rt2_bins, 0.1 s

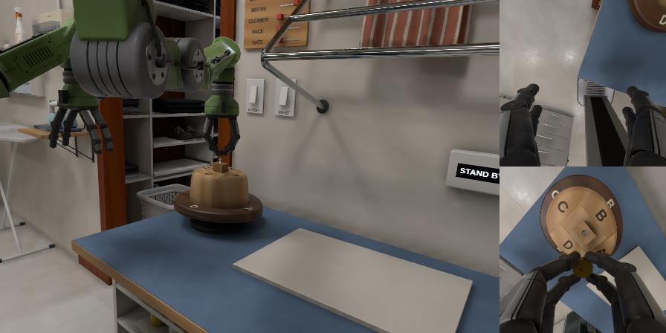R 571 -111 236, -1 -1 -100, 53 -85 0, 5, tips 19 -10 147, 18 11 146, -18 11 146, -18 -11 146. L 350 170 250, 0 0 -100, 0 -100 0, 126, tips 18 74 147, 18 -74 147, -18 -74 147, -18 74 147. Base. Camera -302 -556 403, 90 37 -21, 39 -92 4

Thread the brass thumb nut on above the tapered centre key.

0 135 132 129 128 128 136 255 128 128 128 128 128 128 128 128 128 128 128 128 128 128 128 128 128 128 0 128 128 128 128 128 128 128 128 128 128 128 128 128 128 128
